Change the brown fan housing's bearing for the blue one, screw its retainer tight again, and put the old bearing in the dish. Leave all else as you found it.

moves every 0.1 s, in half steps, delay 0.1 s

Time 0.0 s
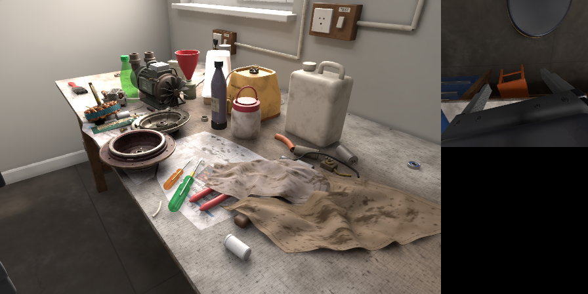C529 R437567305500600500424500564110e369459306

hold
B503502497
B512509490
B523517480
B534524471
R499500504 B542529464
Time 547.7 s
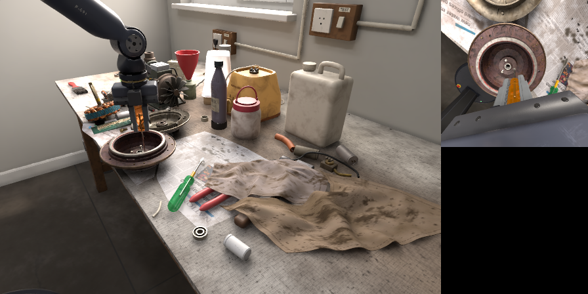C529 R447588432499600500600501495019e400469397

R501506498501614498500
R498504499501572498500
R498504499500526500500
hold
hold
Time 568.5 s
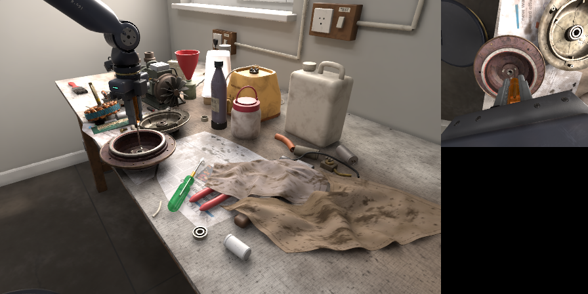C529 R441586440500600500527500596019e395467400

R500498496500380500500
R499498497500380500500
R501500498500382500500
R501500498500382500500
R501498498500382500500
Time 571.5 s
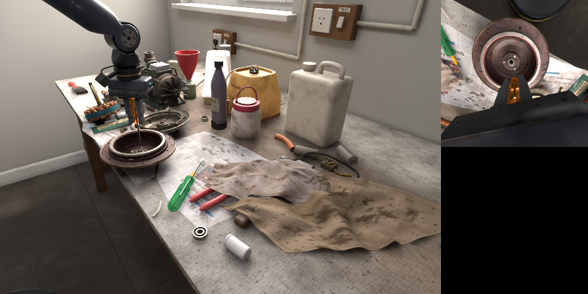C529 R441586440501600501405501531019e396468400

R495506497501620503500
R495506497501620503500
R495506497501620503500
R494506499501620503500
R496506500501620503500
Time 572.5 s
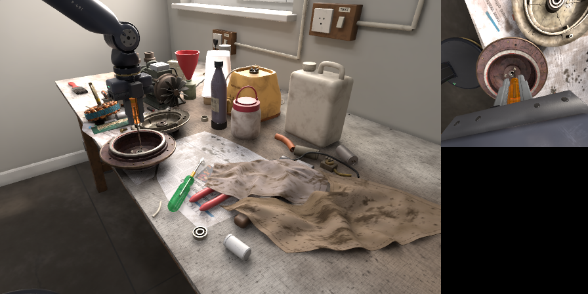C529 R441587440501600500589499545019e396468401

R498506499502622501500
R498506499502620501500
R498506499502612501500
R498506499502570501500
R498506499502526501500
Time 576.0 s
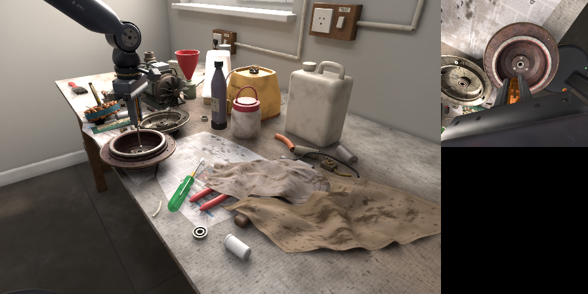C529 R441586440500600500496500400019e396468400

R498504499501432498500
R498508499500484500500
R499506497500546500500
R499506497502594501500
R500506496502616501500
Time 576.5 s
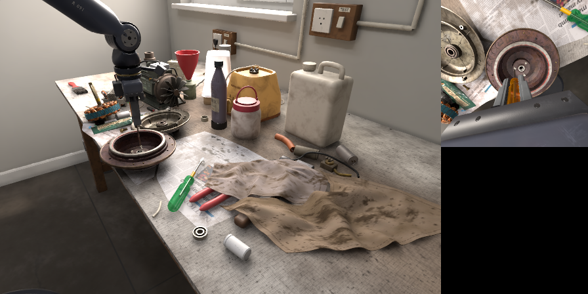C529 R441587440501600500523500403019e396468401

R500506496499622502500
R500506496499620502500
R498506495499620502500
R498506495500620500500
R496506494499622502500
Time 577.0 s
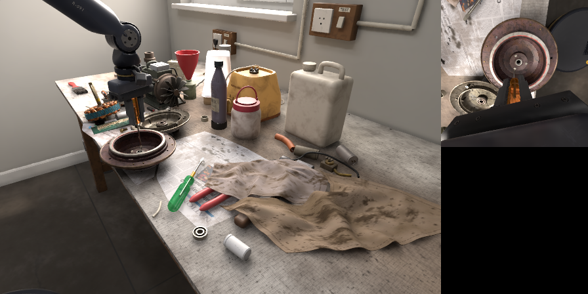C529 R442587440500600501423501436019e396468400

R495506496499620502500
R495506496499620502500
R495506496499620502500
R495506496500622504500
R495508497500622504500
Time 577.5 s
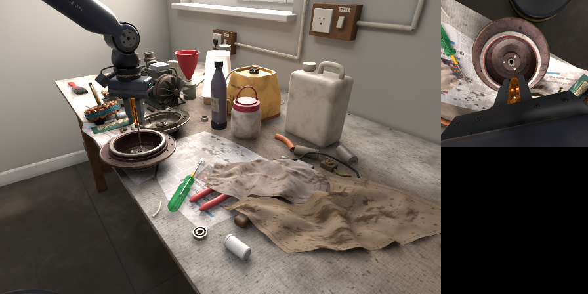C529 R441587440501600501409501541019e396468400

R495508497501622503500
R495508497499622502500
R496508498501622503500
R496508498501622503500
R496506498501620503500
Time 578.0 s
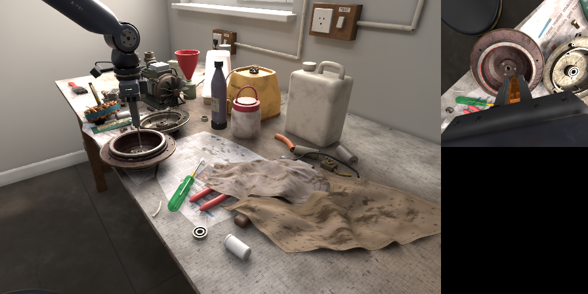C529 R441587440501600501499499600019e396468400

R496508500499620502500
R496508500499620502500
R496508500502620501500
R496508498502620501500
R498506499501622503500
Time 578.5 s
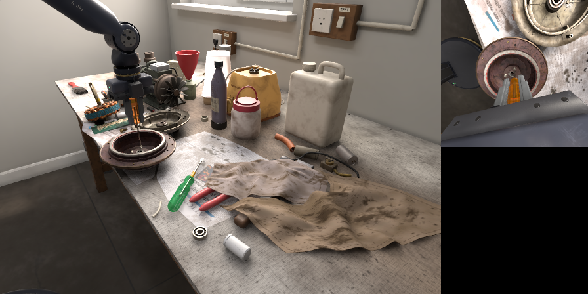C529 R441587440501600500589499545019e396468401

R498506499501620503500
R498508499502620501500
R498508499502612501500
R498506499502570501500
R498506499502526501500
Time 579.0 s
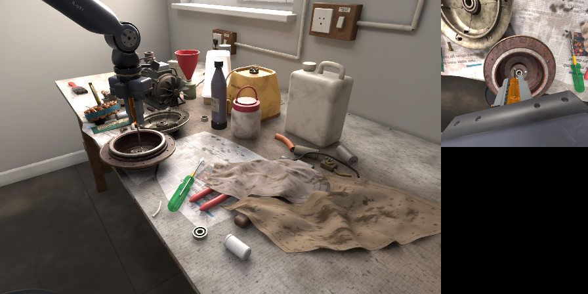C529 R441587440501600500587499451019e396468401

hold
hold
R496502498
R496496498502494501500
R499494497502452501500
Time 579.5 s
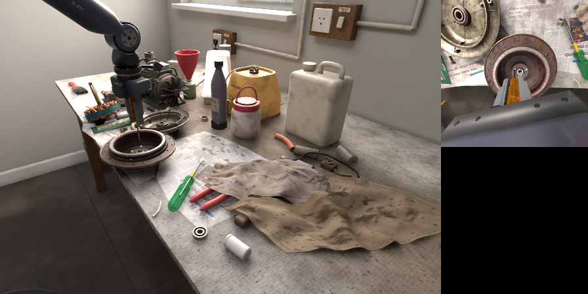C529 R441587440501600500581500442019e396468401

R499496497500408500500
R498498499500386500500
R498498499500382500500
R497498496500382500500
R497498496500384500500
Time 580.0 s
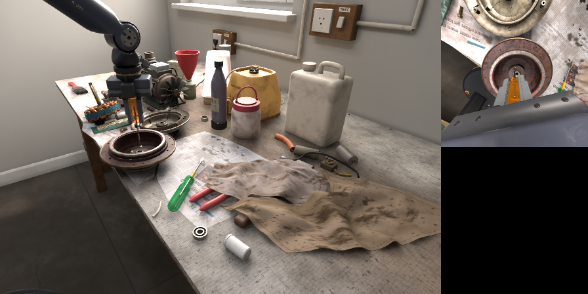C529 R441586440500600500598500519019e396468401

R497498496500382500500
R499498497500380500500
R499498497500382500500
R500498496500382500500
R500498496500382500500
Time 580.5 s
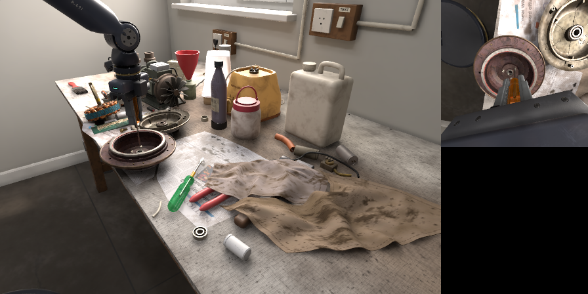C529 R441586440500600500515500599019e396467400

R500498496500382500500
R499500497501382498500
R499500497501382498500
R501498498500382500500
R501498498500382500500
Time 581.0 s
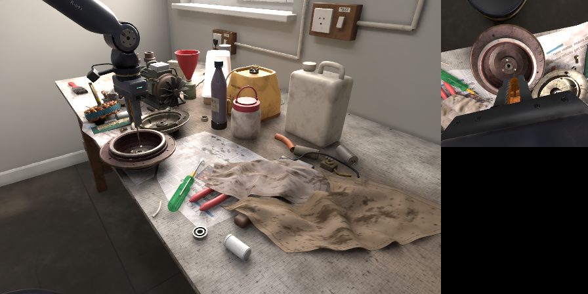C529 R441586439500600500418500557019e396467400

R501498498500382500500
R501498498500382500500
R501498498500382500500
R501498498501382498500
R500498500501382498500
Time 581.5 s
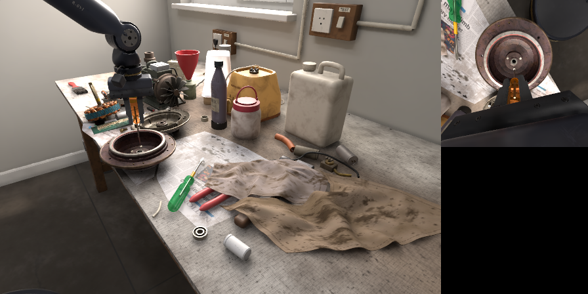C529 R441586439500600500413500451019e396468400

R498498499500380500500
R498498499500382500500
R500498500501384498500
R500498500501382498500
R498498499500390500500
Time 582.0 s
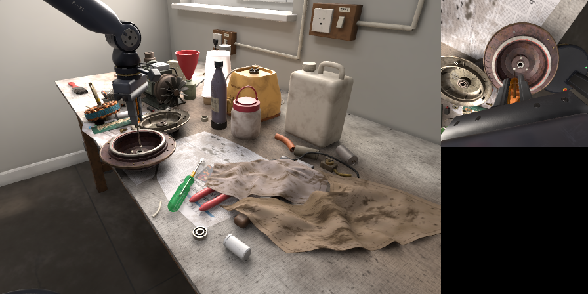C529 R442586440500600500495500400019e396468400

R498504499500432500500
R498508499500482500500
R499506497500544500500
R499506497502596501500
R499506497502616501500
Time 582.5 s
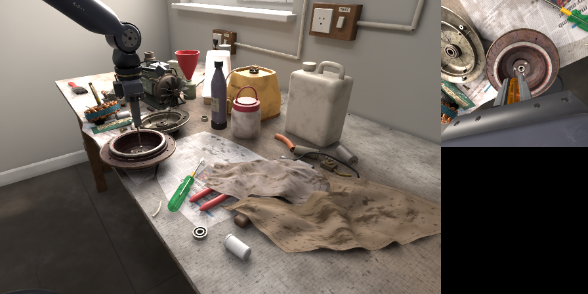C529 R442587440500600500523500403019e396468401

R499506497500618500500
R499506497500622500500
R498506495500622500500
R498506495500622500500
R497506496499620502500
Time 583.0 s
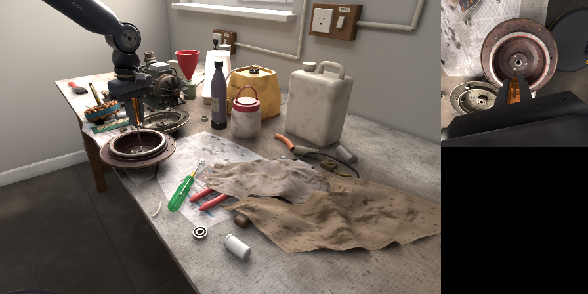C529 R441587440501600501423501437019e396468400

R497506496499620502500
R495506496499620502500
R495506496502620501500
R495506496501620503500
R495506497501620503500
